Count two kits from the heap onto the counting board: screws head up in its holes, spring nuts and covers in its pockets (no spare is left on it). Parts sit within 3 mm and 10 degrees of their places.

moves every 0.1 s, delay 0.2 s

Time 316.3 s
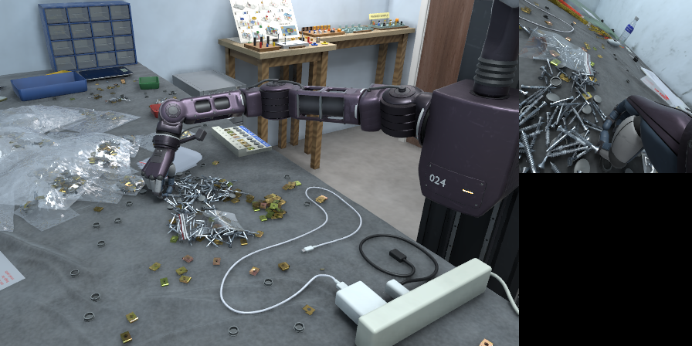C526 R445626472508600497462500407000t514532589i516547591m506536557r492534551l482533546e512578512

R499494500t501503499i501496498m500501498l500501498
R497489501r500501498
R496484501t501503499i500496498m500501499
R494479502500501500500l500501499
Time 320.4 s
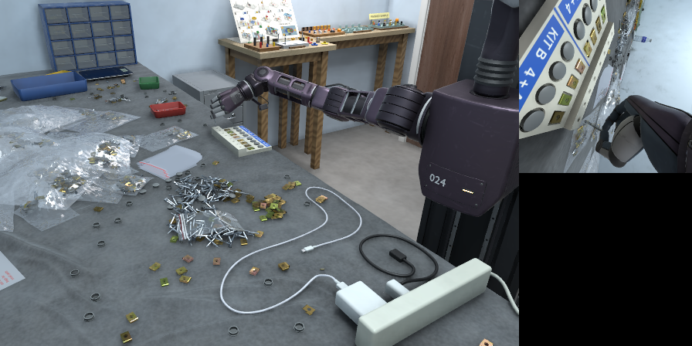C526 R464610570419553525470500405000t515533590i516545591m506538554r492536547l481535544e560592546

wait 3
R500499498
hold
hold
R500500498
hold
hold
R500500499
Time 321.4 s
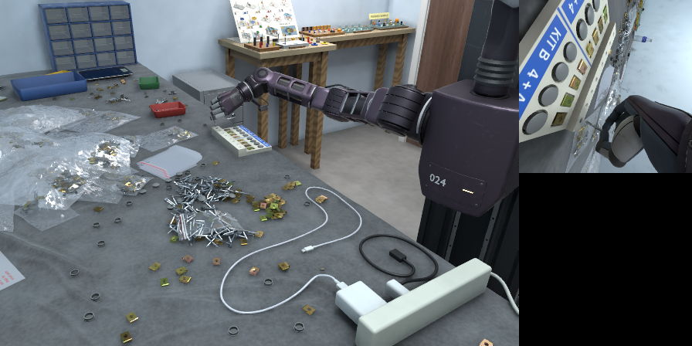C526 R464610570419553525470500405000t515533590i516545591m506538554r492536547l481535544e560592546

R500502499
R500505500
R500506500
R501506499
R502505498
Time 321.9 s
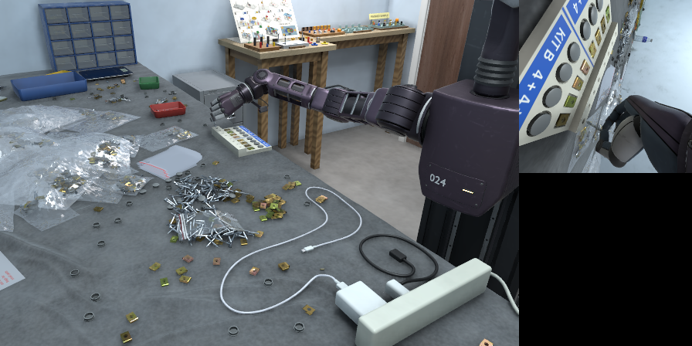C526 R464612570419553525470500405000t515533590i516545591m506538554r492536547l481535544e559593546

R503505498
R503505498
R505504498
R505503497
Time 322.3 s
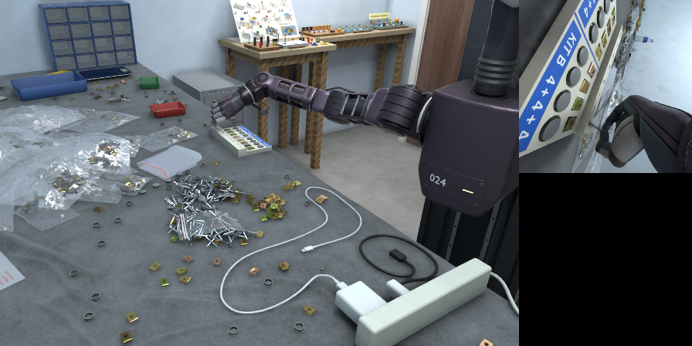C526 R464614570419553525470500405000t515533590i516545591m506538554r492536547l481535544e560594546

R499498499
hold
hold
hold
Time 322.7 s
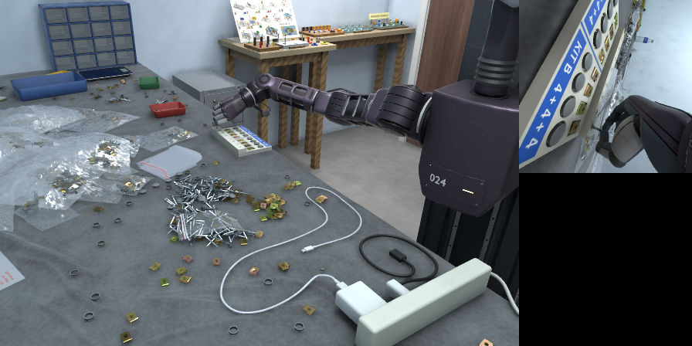C526 R465614570419553525470500405000t515533590i516545591m506538554r492536547l481535544e561594546

hold
hold
R498491498
R497485498
